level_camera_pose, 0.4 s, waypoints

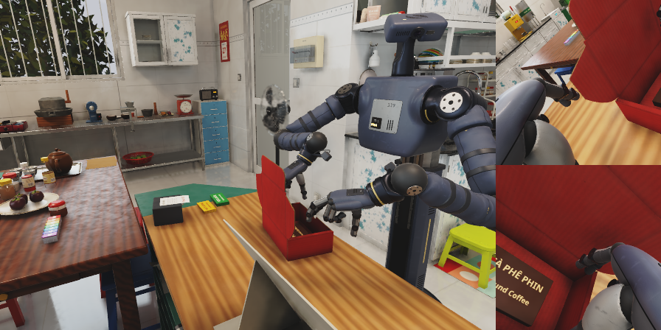R 141 438 1016, 0 100 0, -96 0 -29, 93, tips 16 -7 124, 24 101 126, 6 101 125, -10 40 66, -22 39 59. L 209 388 720, -26 94 20, 91 31 -27, 96, tips 15 12 123, 24 -106 124, 6 -107 125, -10 -40 66, -21 -39 60. Base. Camera 1299, -1 29 96, 100 3 0
R535610504500600500404500471093t500500500i500500500m500500500r500500500l500500500 L552597430474594520591531473096t500500500i500500500m500500500r500500500l500500500 B500500500

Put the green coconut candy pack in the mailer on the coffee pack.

R529609527500600500404500471092t500501500i500499500m500499500r500500499 L552597430474595520591531472096i500499500m501499500r500500499l500500498
